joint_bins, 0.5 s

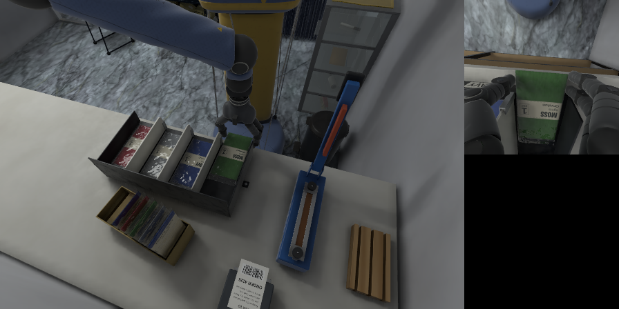R joints 90 18 -119 117 -65 -14 109, 561 -13 49, 2 -2 -100, 23 97 -1, 96, tips 0 -61 177, 15 58 178, -15 58 178. Torso joints 835. Base. Camera 1087 39 756, -53 -9 -84, -9 100 -5

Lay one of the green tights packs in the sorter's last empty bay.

128 128 128 128 128 128 128 191 128 119 128 128 136 128 128 136 128 128 128 128 128
